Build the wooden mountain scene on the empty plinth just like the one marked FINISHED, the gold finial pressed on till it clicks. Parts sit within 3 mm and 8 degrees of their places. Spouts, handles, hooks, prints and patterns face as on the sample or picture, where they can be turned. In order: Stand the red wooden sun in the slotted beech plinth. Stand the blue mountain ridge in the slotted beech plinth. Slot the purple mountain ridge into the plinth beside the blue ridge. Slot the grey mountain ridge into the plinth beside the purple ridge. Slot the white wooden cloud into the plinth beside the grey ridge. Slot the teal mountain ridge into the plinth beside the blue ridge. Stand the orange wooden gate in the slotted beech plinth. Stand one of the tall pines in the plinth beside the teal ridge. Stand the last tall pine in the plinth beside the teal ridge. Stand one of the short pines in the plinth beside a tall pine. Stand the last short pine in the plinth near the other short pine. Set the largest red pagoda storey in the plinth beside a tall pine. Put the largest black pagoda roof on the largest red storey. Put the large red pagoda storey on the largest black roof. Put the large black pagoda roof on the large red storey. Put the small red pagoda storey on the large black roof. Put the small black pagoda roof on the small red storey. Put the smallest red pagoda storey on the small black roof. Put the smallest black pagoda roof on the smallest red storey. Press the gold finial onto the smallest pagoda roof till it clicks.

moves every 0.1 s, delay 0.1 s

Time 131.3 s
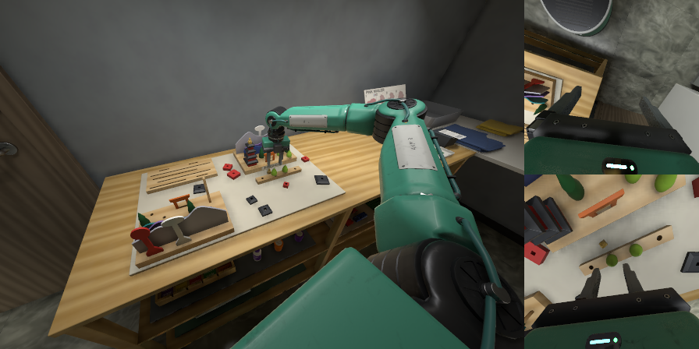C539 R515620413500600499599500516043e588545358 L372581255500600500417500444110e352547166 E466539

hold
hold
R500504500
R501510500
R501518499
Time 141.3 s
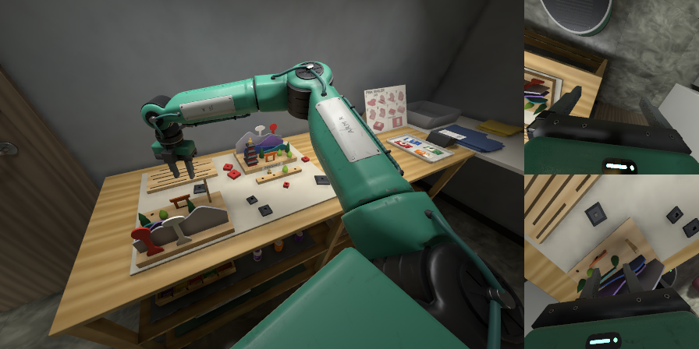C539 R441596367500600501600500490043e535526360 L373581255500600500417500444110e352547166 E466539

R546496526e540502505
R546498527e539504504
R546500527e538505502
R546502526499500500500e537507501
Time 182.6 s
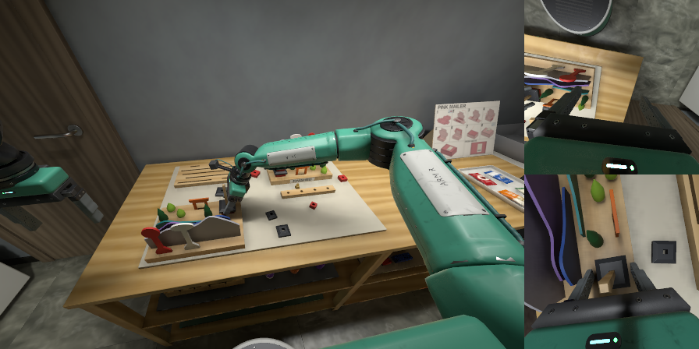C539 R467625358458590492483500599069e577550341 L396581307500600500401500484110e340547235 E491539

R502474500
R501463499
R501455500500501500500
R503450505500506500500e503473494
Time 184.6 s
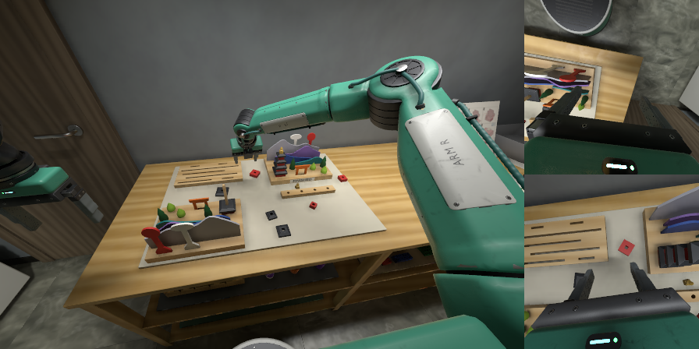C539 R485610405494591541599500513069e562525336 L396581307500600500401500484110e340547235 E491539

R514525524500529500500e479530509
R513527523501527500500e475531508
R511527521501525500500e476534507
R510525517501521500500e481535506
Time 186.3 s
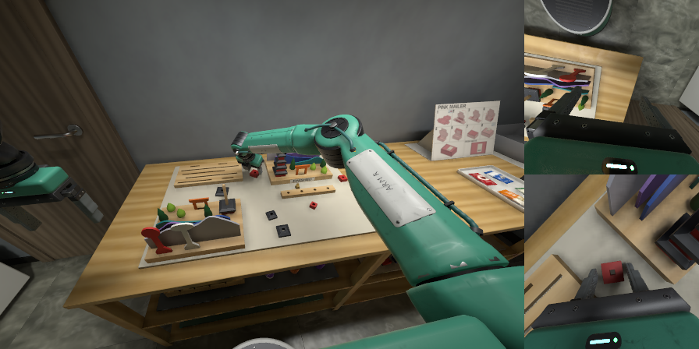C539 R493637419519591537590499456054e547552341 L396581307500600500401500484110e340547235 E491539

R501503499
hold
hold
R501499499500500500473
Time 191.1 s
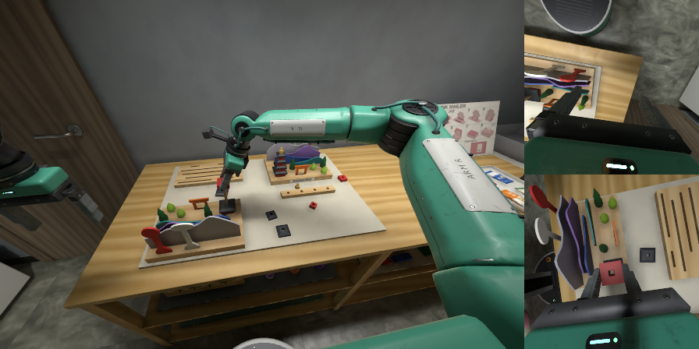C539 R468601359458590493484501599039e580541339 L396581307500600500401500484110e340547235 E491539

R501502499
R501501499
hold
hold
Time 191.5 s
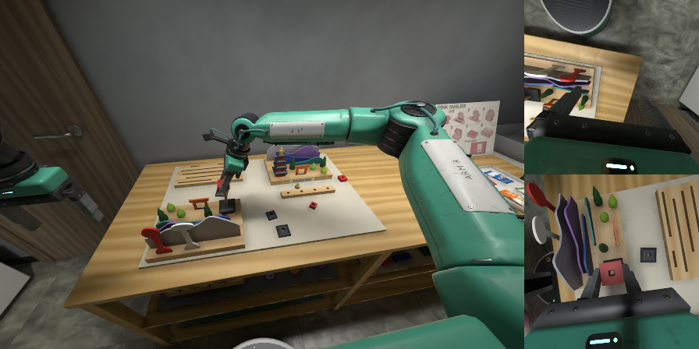C539 R468602359458590493484501599039e580542339 L396581307500600500401500484110e340547235 E491539

hold
R501505500
R501513500
R501520499
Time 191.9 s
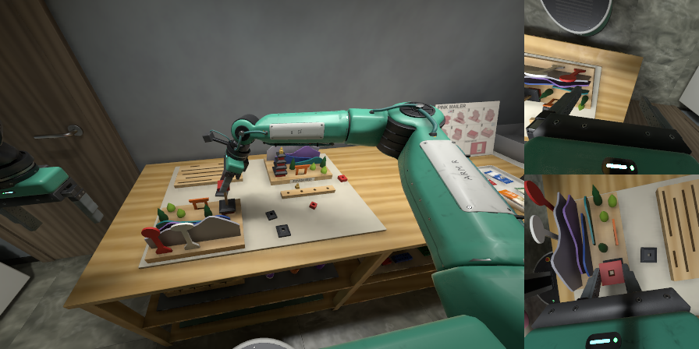C539 R468605359458590493484500599039e580543339 L396581307500600500401500484110e340547235 E491539

R501523498
R501525499
R501525499
R501525499
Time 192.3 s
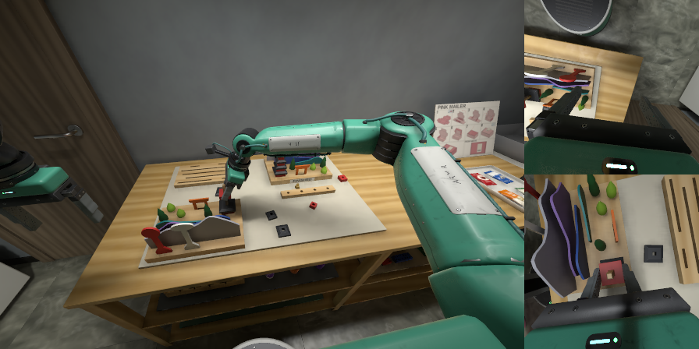C539 R468616359458590492484501599039e579549340 L396581307500600500401500484110e340547235 E491539

R501523499e495511502
R501517499e497506501
R501510499e498507501
Re498506501
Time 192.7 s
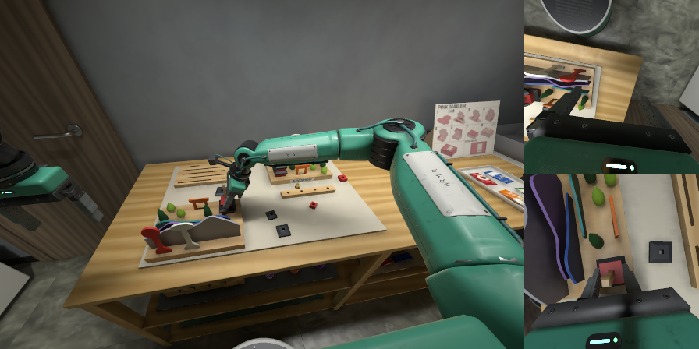C539 R468624358458590493484501599039e578552341 L396581307500600500401500484110e340547235 E491539

hold
R501500499
R501500499
hold
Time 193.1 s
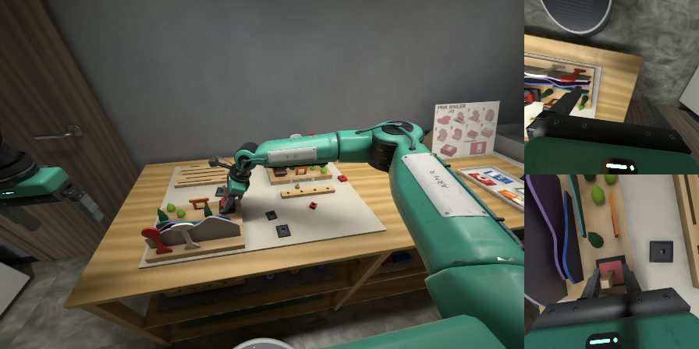C539 R468625358458590493484501599039e578553341 L396581307500600500401500484110e340547235 E491539

hold
R501499499500500500527
hold
hold
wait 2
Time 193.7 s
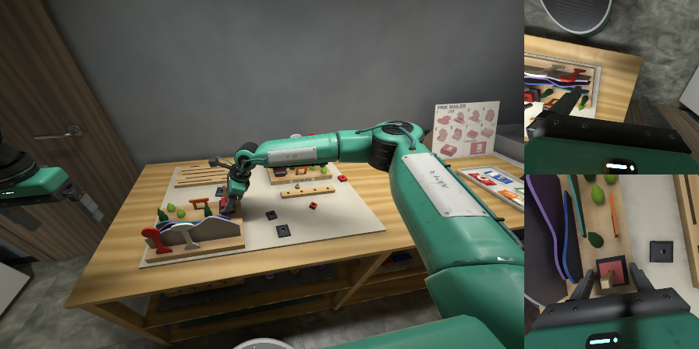C539 R468625358458591493484501599066e578553341 L396581307500600500401500484110e340547235 E491539

hold
R501493500
R501487500
R501480499
R501474499
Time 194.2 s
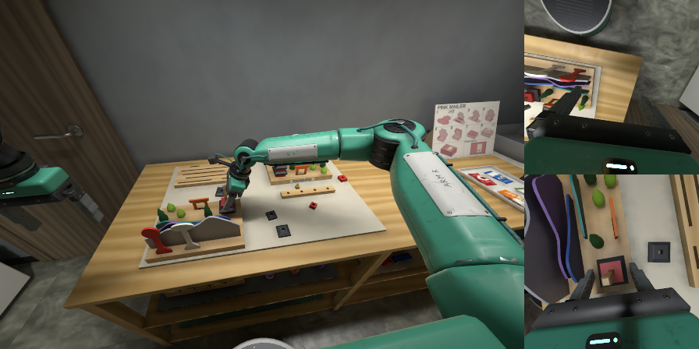C539 R468620358458591493484501599066e579551340 L396581307500600500401500484110e340547235 E491539

R501463501
R500455502e499479497
R497452508500502500500e495477497
R494456516500503500500e490481498
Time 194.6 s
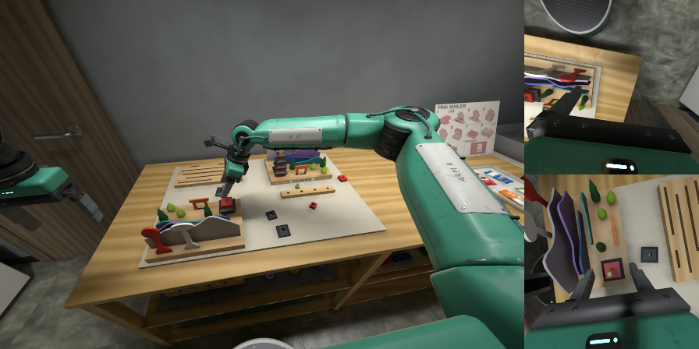C539 R467602361458591493485501599066e579542339 L396581307500600500401500484110e340547235 E491539

R491471524500504500500
R488489531500506500500
R487511535500507501500
R486527536500507501500
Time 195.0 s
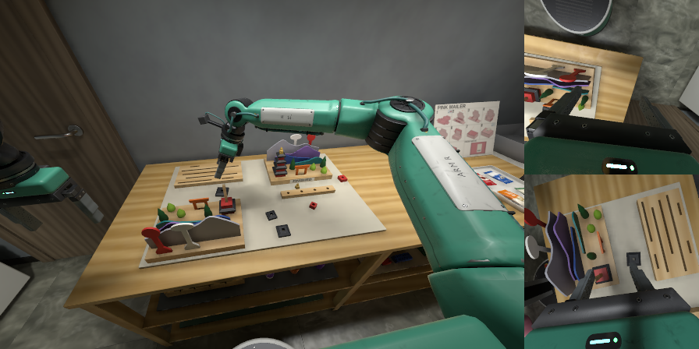C539 R462597374457590496493501600066e571541340 L396581307500600500401500484110e340547235 E491539

R489539531500506500500
R491545525501505500500
R494547518
R496546512501502501500
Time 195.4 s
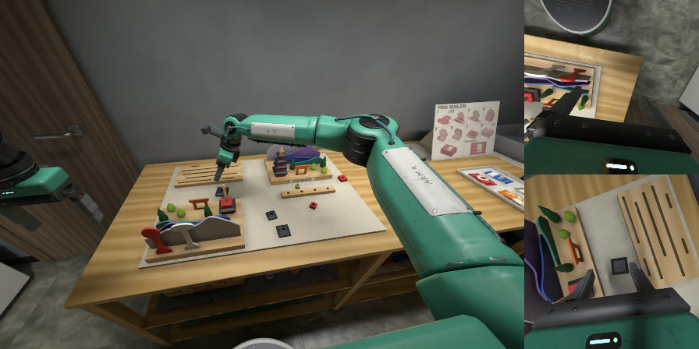C539 R457615385457590499500501600066e562553342 L396581307500600500401500484110e340547235 E491539

R498539507501502500500
R500530503e491514500
R500519500
R501511500
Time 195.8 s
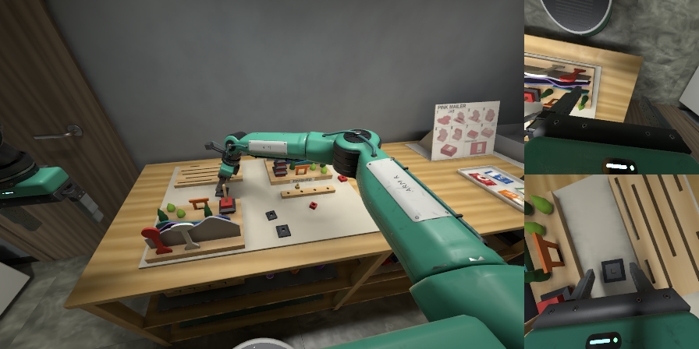C539 R456629387458591500502501600066e559560342 L396581307500600500401500484110e340547235 E491539

R501505499
hold
hold
hold
R502503500
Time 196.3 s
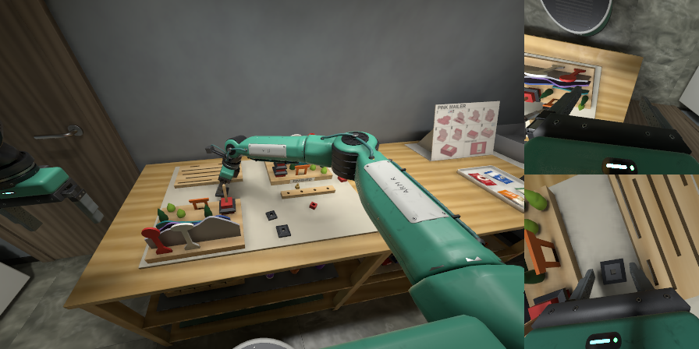C539 R456631387458591500502501600066e558560342 L396581307500600500401500484110e340547235 E491539

R502508500
R502513499
R501515499
R501512499
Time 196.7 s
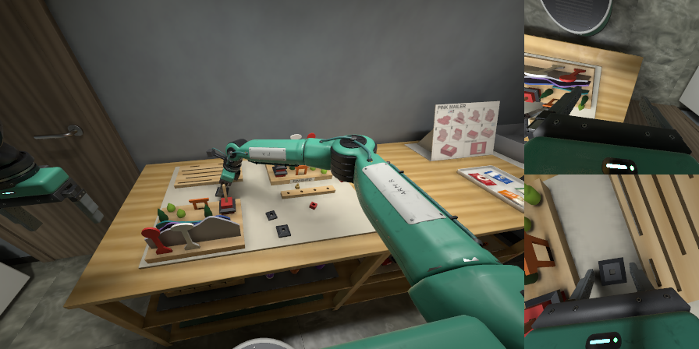C539 R456636388458591500502501600066e558564342 L396581307500600500401500484110e340547235 E491539

R501507499
R501503499
hold
hold
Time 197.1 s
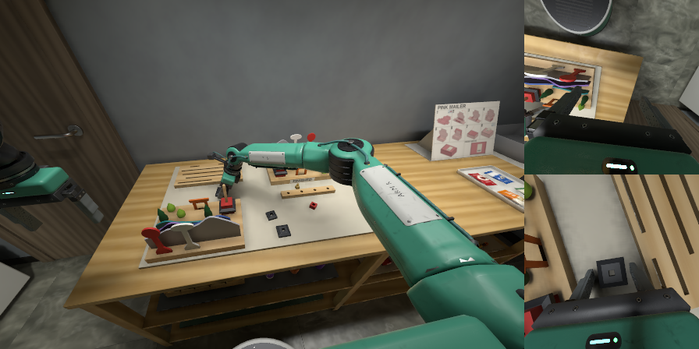C539 R456639388458591500502500600066e558565342 L396581307500600500401500484110e340547235 E491539

R501499499500501501473
hold
R502499499500500500500
hold
hold
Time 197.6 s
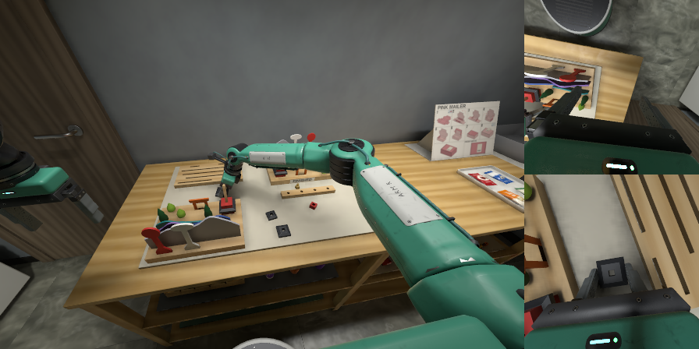C539 R457639388457590500502501600051e558565342 L396581307500600500401500484110e340547235 E491539

hold
R501493499
R501485499
R501472498
R502461496500499500500
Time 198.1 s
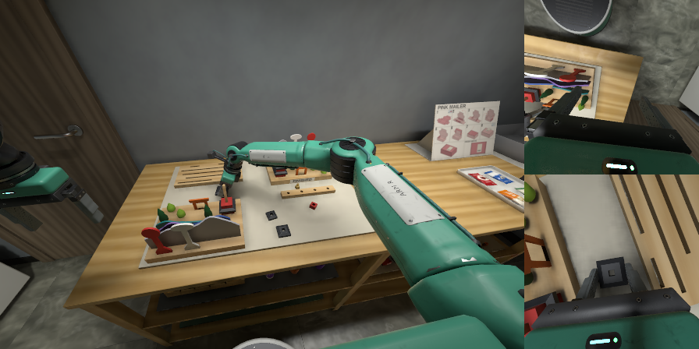C539 R457635387457590500502501600051e559562342 L396581307500600500401500484110e340547235 E491539

R503452494
R505449491500498500500
R507450486500497500500
R508451481500497500500
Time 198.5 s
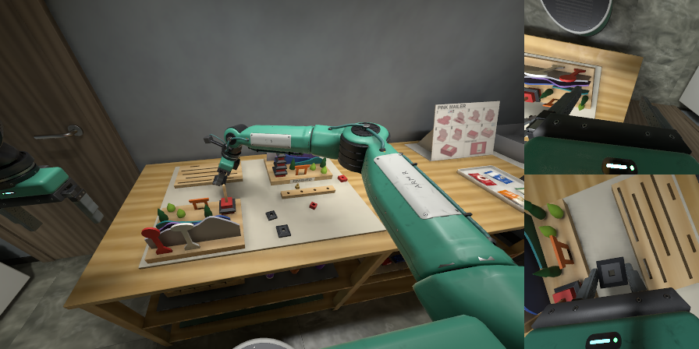C539 R458614385457590500500500600051e564550342 L396581307500600500401500484110e340547235 E491539

R511455473499495500500e517473495
R514461467499494500500
R515474462500493500500
R516486460500493500500
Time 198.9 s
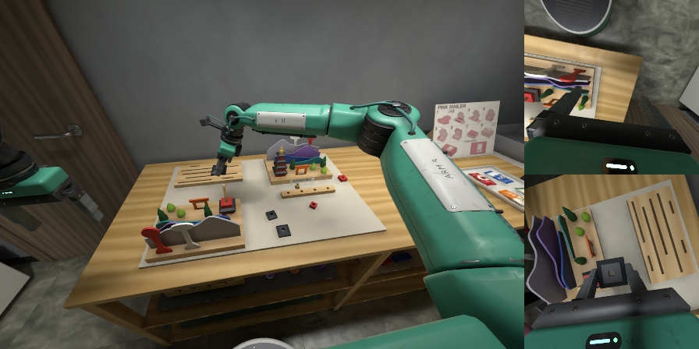C539 R462596373457590497493500600051e573539339 L396581307500600500401500484110e340547235 E491539

R515499466499494500500
R511508475499495500500
R506511485
R503509493500499500500
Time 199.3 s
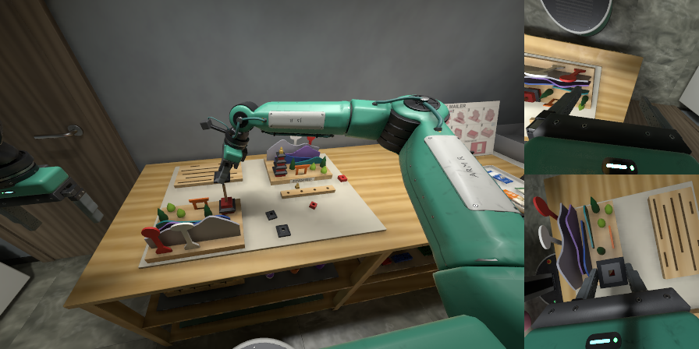C539 R467596360458590493485501599051e580539339 L396581307500600500401500484110e340547235 E491539

R502504497500499500500
hold
hold
hold
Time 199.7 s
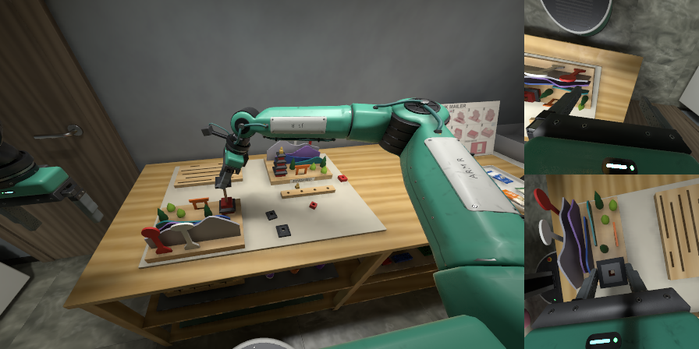C539 R468598359458590492484501599051e580540339 L396581307500600500401500484110e340547235 E491539

R501500499
R500501499
R500502499
R501502499
R502502499
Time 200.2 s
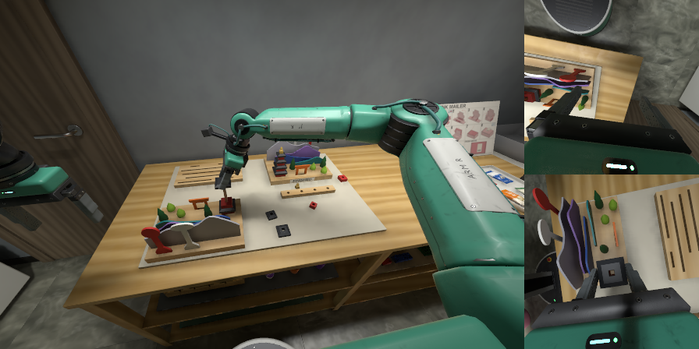C539 R468599359458590492484501599051e580541339 L396581307500600500401500484110e340547235 E491539

R502502499
R501502499
R501502500
R501502500
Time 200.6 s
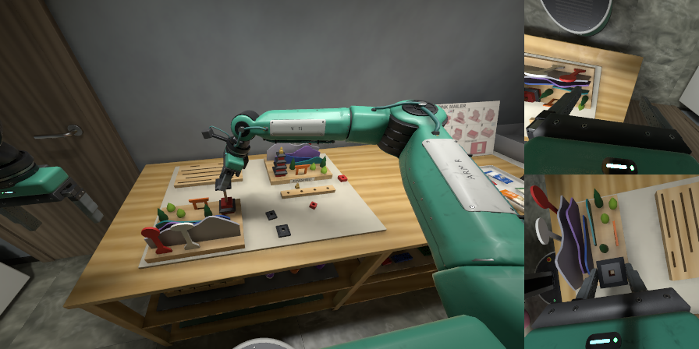C539 R468600359458590492484501599051e580541339 L396581307500600500401500484110e340547235 E491539

R501502499
R501502499
R501503499
hold
